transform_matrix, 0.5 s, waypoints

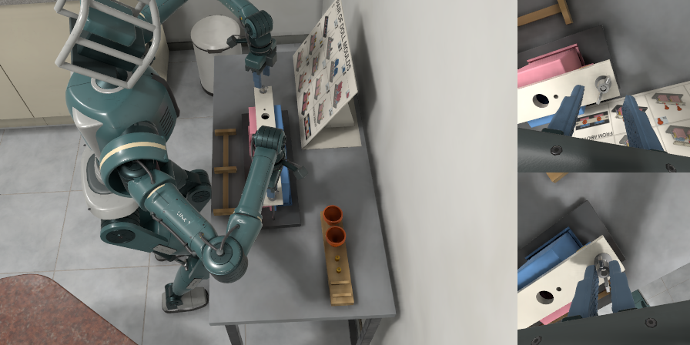R 361 -261 186, -2 -5 -100, -51 -86 5, 14. L 429 121 206, 0 0 -100, 65 76 0, 46. Base. Camera 215 -969 1378, 9 54 -84, 97 -24 -5
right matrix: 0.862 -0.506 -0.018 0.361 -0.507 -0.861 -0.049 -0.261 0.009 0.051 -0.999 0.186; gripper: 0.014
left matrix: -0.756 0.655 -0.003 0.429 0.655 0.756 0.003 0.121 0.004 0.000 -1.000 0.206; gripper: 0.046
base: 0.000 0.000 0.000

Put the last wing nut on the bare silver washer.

right matrix: 0.862 -0.506 -0.018 0.361 -0.506 -0.861 -0.049 -0.261 0.009 0.051 -0.999 0.176; gripper: 0.000
left matrix: -0.756 0.654 -0.003 0.429 0.654 0.756 0.003 0.121 0.004 0.000 -1.000 0.206
